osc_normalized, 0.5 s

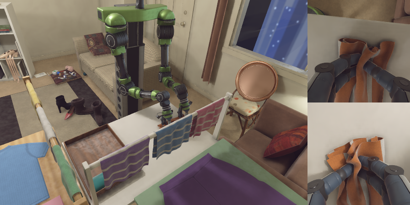R 549 -80 19, -3 1 -100, -99 9 4, 2, tips 0 -15 145, 12 5 147, -12 2 147. L 552 85 19, -3 0 -100, 100 0 -3, 1, tips 0 15 144, 12 -4 146, -12 -3 147. Base. Camera 1311 -816 1004, -63 50 -59, 60 80 5

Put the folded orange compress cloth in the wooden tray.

[-0.008, -0.002, 0.122, 0.000, 0.000, 0.000, 1.00, 0.000, 0.071, -0.044, 0.000, -0.054, -0.034, 0.000, -0.055, -0.034, -0.008, 0.004, 0.120, 0.000, 0.000, 0.000, 1.00, 0.000, -0.007, -0.002, 0.000, 0.000, 0.000, 0.000, 0.000, 0.000, 0.000, 0.000, 0.000]
